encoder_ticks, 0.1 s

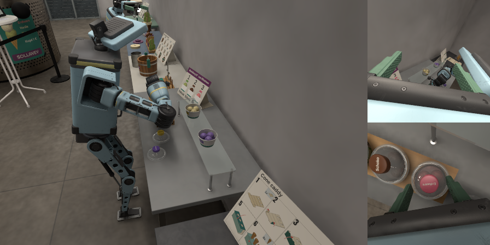R joints 79 26 -80 127 -124 94 61, 354 -30 123, 26 17 -95, 57 -82 0, 71. L joints 59 87 16 112 -41 62 -3, 299 329 652, 56 -82 -8, -82 -57 10, 110. Torso joints 496. Base. Camera 158 -1338 915, 20 79 -58, 97 -25 0
2943,2341,1141,3492,636,3113,2737,71,2723,3038,2230,3326,1586,2754,2012,110,496,0,0,2048

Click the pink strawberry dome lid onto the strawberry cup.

2976,2329,1180,3537,694,3166,2778,110,2723,3037,2230,3327,1584,2755,2013,110,496,0,0,2048
